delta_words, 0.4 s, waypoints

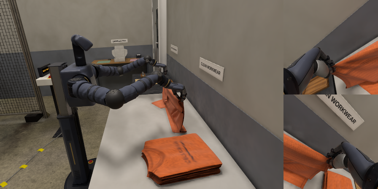R 225 438 1033, 28 96 1, 96 -28 6, 0, tips 16 41 125, 27 50 125, 5 53 126, -13 47 122, -28 49 110. L 195 437 1634, 28 96 1, -96 28 -5, 0, tips 16 -32 124, 21 -47 125, 5 -47 125, -13 -47 122, -28 -49 110. Base. Camera 1499, -2 36 93, 100 5 0

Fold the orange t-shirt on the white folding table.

R right 38 up 9 away 2 tipright 2t504531485i493486494m500490495r500500500l500500500 L right 40 up 9 away 2 tipright 2t503471488i498515493m500508496r500499500l500500500 B500500500
